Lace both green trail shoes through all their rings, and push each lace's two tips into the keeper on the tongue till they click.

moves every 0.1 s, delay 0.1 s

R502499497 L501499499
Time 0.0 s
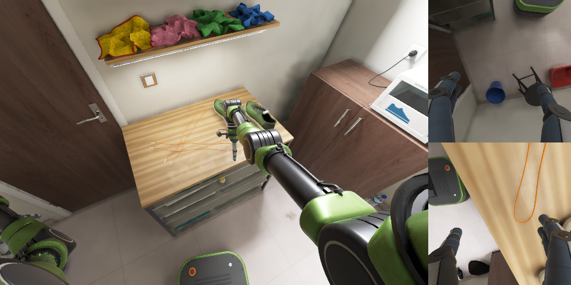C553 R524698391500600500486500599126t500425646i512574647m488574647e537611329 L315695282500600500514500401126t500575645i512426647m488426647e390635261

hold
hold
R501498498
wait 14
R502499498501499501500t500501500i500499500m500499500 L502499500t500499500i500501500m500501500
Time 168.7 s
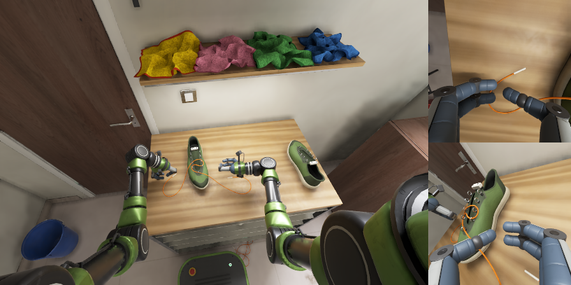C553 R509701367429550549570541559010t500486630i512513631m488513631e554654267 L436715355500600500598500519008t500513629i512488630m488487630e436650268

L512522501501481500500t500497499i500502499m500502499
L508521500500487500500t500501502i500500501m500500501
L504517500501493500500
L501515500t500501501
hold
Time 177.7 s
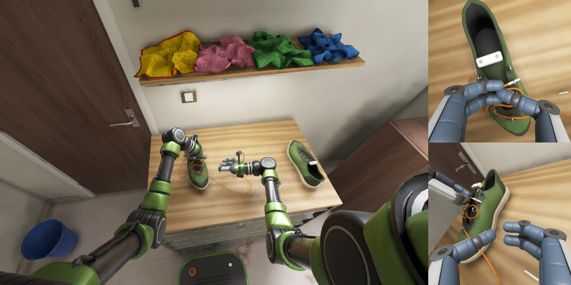C553 R509701367429550549570541559010t500486630i512513631m488513631e553654267 L476698375499597525597507479000t500503627i512497629m488498629e448645278

L507502500499500509500
hold
hold
hold
hold
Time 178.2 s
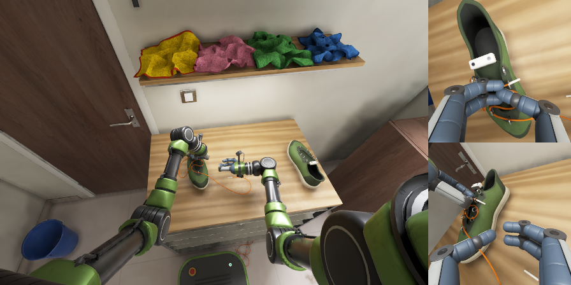C553 R509701367429550549570541559010t500486630i512513631m488513631e553654267 L477699375489596524596516478000t500503627i512497629m488498629e451644280

Lt500491494i500509495
Lt500494496i500505497m500503498
L499498498t500502500i500498499m500497500
R499499499500499500500 L498497498t500507502i500493501m500492502
R496497502498497498500 L498493498t500508503i500492502
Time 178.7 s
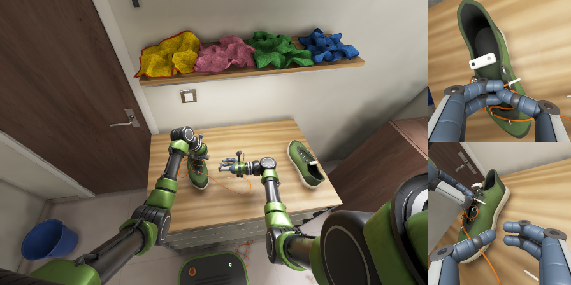C553 R509701367429550549570541559010t500486630i512513631m488513631e553654267 L478699375489596524596517479000t500504627i512497629m488497629e451644280

R491495506495494495500 L497489498i500495501
R485492511491489491500 L493485497t500502501
R479491515488485488500 L486483496
R476489518486481487500 L478484495
R474489519485480487500 L473486494
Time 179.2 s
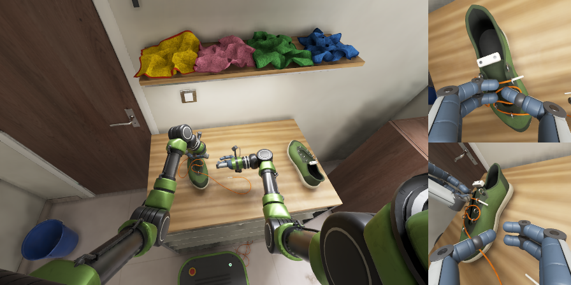C553 R505700370428559538566541563010t500486630i512513631m488513631e553653276 L476694374489596524596517479003t500511630i512490630m488491631e450644280

R473489519485479488500 L479490495
R472490517486480490500 L487494496
R472493510489485493500
R474498504493490496500
R482500499
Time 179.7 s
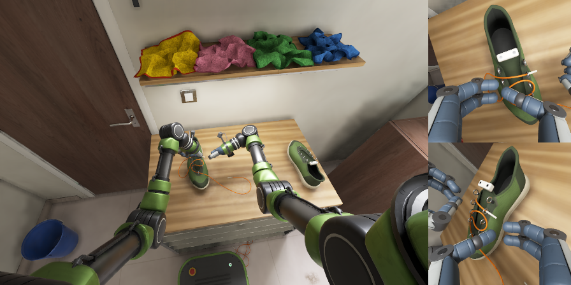C553 R495697376433574505555545571010t500486630i512513631m488513631e548640302 L469691373489596524596516478003t500511630i512490630m488491631e448645277

R490500498499498499500
hold
L500499499
hold
R500499499
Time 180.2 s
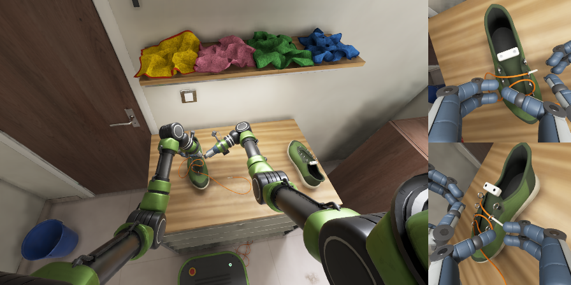C553 R490697376434575500552546572010t500486630i512513631m488513631e545637307 L469691373489596524596517479003t500511630i512490630m488491631e448645278

hold
L499499499t500503500i500497500m500496500
R497502498501502498500 L493499497504500496500
R494506498502504496500 L485499495508500490500i500497500
R491509497502505494500 L473499491515500482500
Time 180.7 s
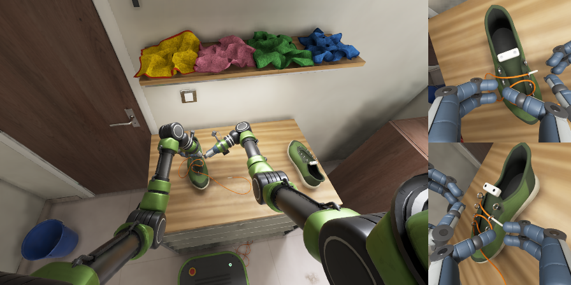C553 R490697376434575500553546571010t500486630i512513631m488513631e545637306 L468691373490596525596516479008t500513630i512488630m488488631e447646277

R491509497502506494500 L464499489521499475500
R492508497502505495500 L459505484527499469500
R493507498 L459511480530499465500
R495506498501502498500 L465518477530499465500
R497505500 L472522477528499466500
